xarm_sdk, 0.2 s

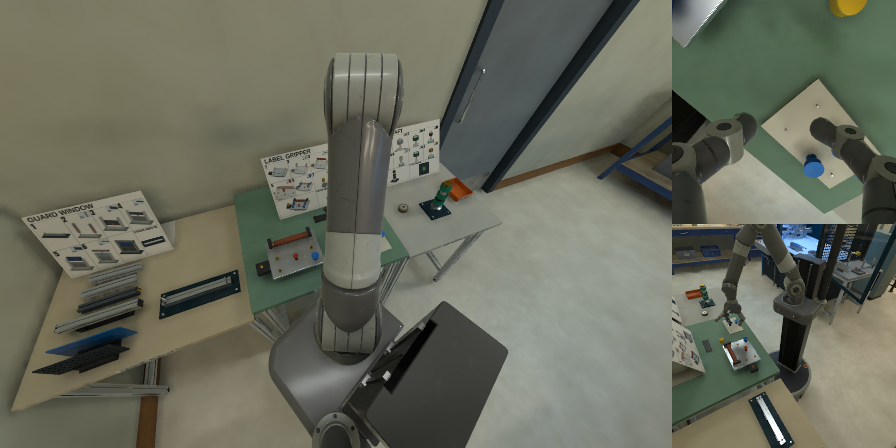R 317 -297 113, 0 1 -100, 36 -93 0, 46, tips 0 -36 176, 30 125 157, 0 34 178, -30 125 157. Base. Head -45 53. Camera -8 104 885, 42 -43 -80, -71 -70 0
arm.set_servo_cartesian([316.5, -296.6, 112.8, -179.8, -0.2, 20.9])
arm.set_gripper_position(256)
arm.move_thumb(0.0, -35.7, 175.9)
arm.move_index(30.3, 124.7, 156.9)
arm.move_middle(0.0, 33.6, 178.4)
arm.move_ring(-30.3, 124.7, 156.8)
base.move(0.0, 0.0, 0.0)
head.move(-45.4, 53.0)

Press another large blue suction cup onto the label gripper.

arm.set_servo_cartesian([299.9, -345.4, 108.7, -180.0, 0.2, 19.4])
arm.set_gripper_position(259)
arm.move_thumb(0.0, -36.1, 175.9)
arm.move_index(30.3, 125.1, 156.4)
arm.move_middle(0.0, 33.7, 178.3)
arm.move_ring(-30.3, 124.9, 156.6)
